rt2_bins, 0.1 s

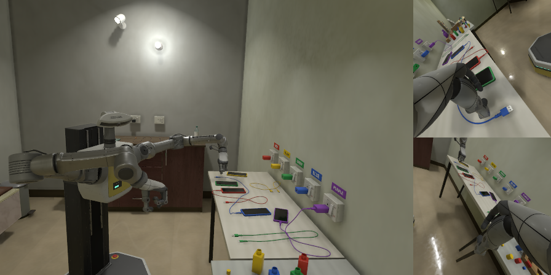R 543 -367 203, 4 8 -100, 50 86 9, 8, tips 17 33 122, 18 68 123, 7 47 80, -11 43 71. L 532 612 50, -1 2 -100, -42 91 2, 10, tips 17 -32 122, 18 -70 124, 7 -47 80, -11 -44 71. Base. Camera 1037 -1259 690, -31 93 -19, 95 32 4

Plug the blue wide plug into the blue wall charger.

0 128 128 128 128 128 128 236 128 128 128 128 128 128 128 128 128 128 128 128 123 136 126 128 128 128 231 128 128 128 128 128 128 128 128 128 128 128 128 128 128 128
